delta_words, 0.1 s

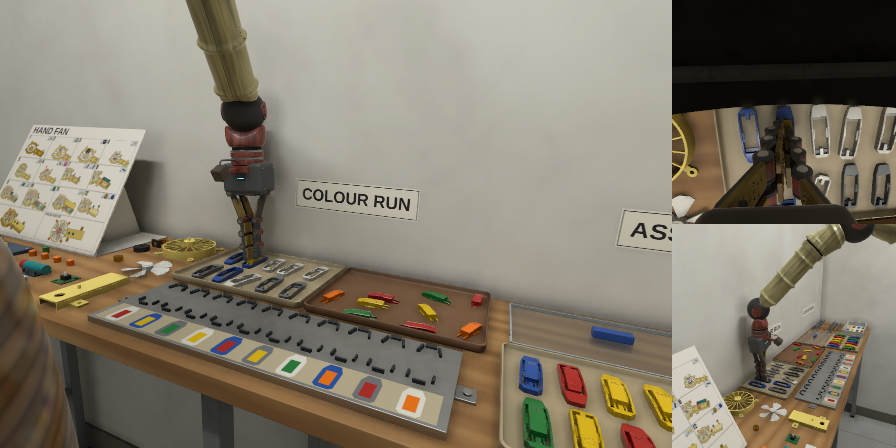R -160 235 756, 7 100 -2, 92 -7 -39, 0. Base. Camera 267, 1 22 98, 100 -4 0

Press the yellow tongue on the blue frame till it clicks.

R right 2 down 3 near 1 tipleft 1 open 26
